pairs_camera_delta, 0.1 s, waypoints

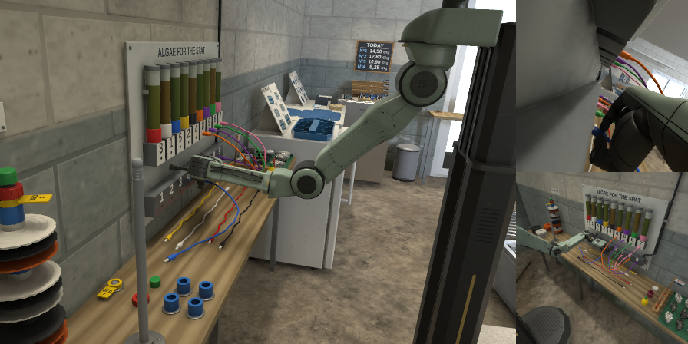R -199 35 1551, -14 62 77, 28 -72 63, 2, tips 24 39 129, 25 66 131, 8 54 76, -14 51 67. Camera 1400, 5 -95 -31

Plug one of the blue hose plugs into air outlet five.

position x=-7 y=-2 z=-1 rotation rx=-0.2 ry=-0.6 rz=-0.2 grip=-1 thumb thumb_x=+1 thumb_y=+5 thumb_z=-2 index index_x=+1 index_y=-5 index_z=-3 middle middle_x=+0 middle_y=-1 middle_z=+1 ring ring_x=+0 ring_y=-1 ring_z=+1
